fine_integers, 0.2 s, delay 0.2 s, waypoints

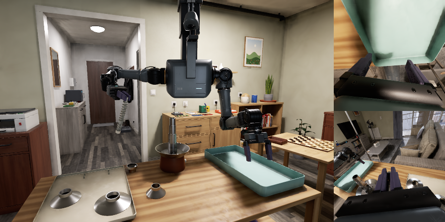R 408 -377 415, 68 65 -32, 69 -72 1, 11. L 509 274 122, 31 6 -95, -2 100 5, 94. Base. Camera 1298 -196 473, -99 3 -14, 3 100 0
40818,-37671,41514,-20918,-8467,-14973,1141,50862,27431,12241,-115,28300,785,9400,0,0,0

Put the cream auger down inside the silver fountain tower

38818,-30355,46489,-16079,-10512,-14316,16,50864,27416,12245,-114,28298,786,9400,-3,-32,5
